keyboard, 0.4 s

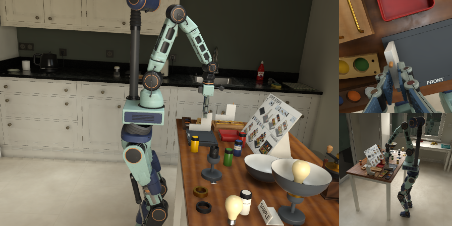R 241 502 1684, 0 100 0, 1 0 -100, 11. Base. Camera 624, 2 29 96, 100 -6 0

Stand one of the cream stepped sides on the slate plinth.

> z17
